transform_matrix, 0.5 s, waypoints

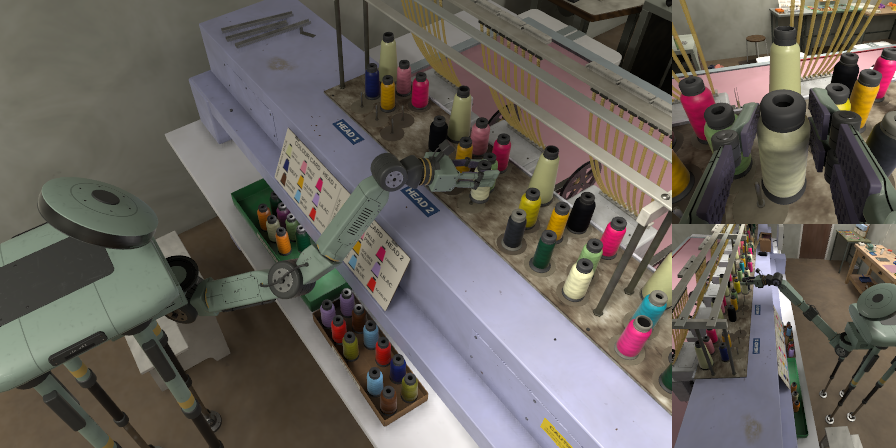R 956 -335 601, 92 -30 -26, -31 -95 0, 40. Base. Camera 188 -1024 1561, 31 59 -75, 85 -53 -7
matrix: 0.248 -0.313 0.917 0.956 -0.085 -0.950 -0.302 -0.335 0.965 -0.003 -0.262 0.601; gripper: 0.040
base: 0.000 0.000 0.000

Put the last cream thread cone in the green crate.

matrix: 0.245 -0.317 0.916 0.879 -0.085 -0.948 -0.306 -0.309 0.966 -0.003 -0.259 0.620; gripper: 0.020
